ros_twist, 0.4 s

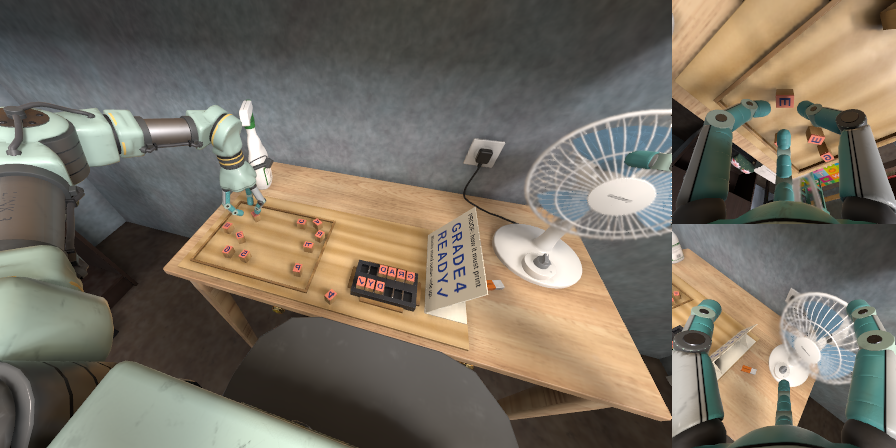R 448 -313 388, 84 36 -41, 33 -93 -14, 142, tips 0 -82 147, 71 41 147, -71 41 147. L 527 412 64, 0 0 -100, -10 -100 0, 36, tips 0 26 147, 23 -13 147, -23 -13 147. Base. Head 16 47. Camera 101 22 547, 66 19 -73, 28 -96 0

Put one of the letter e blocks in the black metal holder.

right_twist: {linear: {x: 0.000, y: 0.000, z: 0.000}, angular: {x: 0.00, y: 0.00, z: 0.00}}
right_gripper: {position: 0.142}
right_thumb: {thumb_x: 0.000, thumb_y: 0.000, thumb_z: 0.000}
right_index: {index_x: 0.000, index_y: 0.000, index_z: 0.000}
right_middle: {middle_x: 0.000, middle_y: 0.000, middle_z: 0.000}
left_twist: {linear: {x: 0.000, y: -0.001, z: -0.052}, angular: {x: 0.00, y: 0.00, z: 0.00}}
left_gripper: {position: 0.037}
left_thumb: {thumb_x: 0.000, thumb_y: 0.000, thumb_z: 0.000}
left_index: {index_x: 0.000, index_y: 0.000, index_z: 0.000}
left_middle: {middle_x: 0.000, middle_y: 0.000, middle_z: 0.000}
cmd_vel: {linear: {x: 0.000, y: 0.000}, angular: {z: 0.000}}
head: {pan: 0.00, tilt: 0.00}
